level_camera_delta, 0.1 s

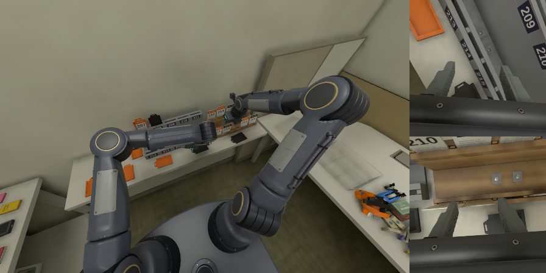R 139 569 561, -16 92 36, 92 0 39, 57. L -100 566 432, -49 77 41, 16 -39 91, 65. Base. Camera 685, 0 78 63, 100 0 0

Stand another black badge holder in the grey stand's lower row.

R500500500 L518509502494492483500
